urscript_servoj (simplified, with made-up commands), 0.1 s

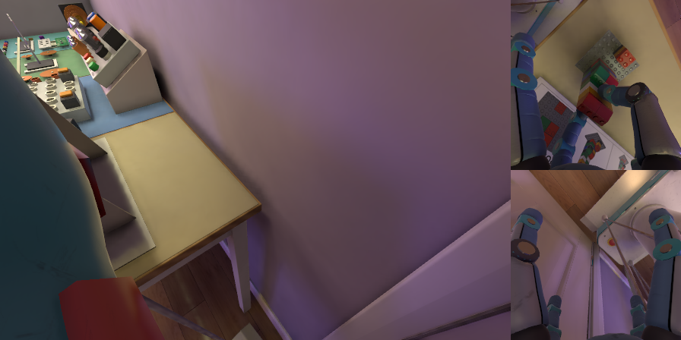R joints 11 39 -86 97 -164 60 172, 122 -222 671, -1 0 -100, 0 100 0, 126, tips 0 -73 123, 72 0 123, 0 72 123, -72 0 123. L joints -3 87 -123 135 138 56 -62, -136 396 884, -3 -1 -100, -100 -1 3, 10, tips 0 12 122, 79 0 121, 0 -12 121, -85 0 117. Torso joints 591. Base. Head 47 45. Camera 131 60 1187, 48 52 -71, 73 -68 0
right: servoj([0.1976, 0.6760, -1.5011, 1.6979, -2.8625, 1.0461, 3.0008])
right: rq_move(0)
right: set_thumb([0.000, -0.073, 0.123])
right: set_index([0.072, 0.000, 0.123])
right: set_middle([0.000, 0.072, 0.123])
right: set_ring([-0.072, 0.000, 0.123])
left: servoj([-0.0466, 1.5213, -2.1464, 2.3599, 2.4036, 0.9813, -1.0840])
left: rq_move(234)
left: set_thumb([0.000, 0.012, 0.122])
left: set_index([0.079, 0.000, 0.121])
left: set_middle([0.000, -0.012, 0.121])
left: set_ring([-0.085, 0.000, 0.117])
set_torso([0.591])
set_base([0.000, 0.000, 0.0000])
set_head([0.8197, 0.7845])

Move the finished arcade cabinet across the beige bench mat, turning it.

left: servoj([-0.0432, 1.5171, -2.1423, 2.3443, 2.3992, 0.9592, -1.0724])
left: rq_move(255)
left: set_thumb([0.000, 0.000, 0.115])
left: set_middle([0.000, 0.005, 0.112])
left: set_ring([-0.085, 0.000, 0.118])
set_head([0.8184, 0.7841])
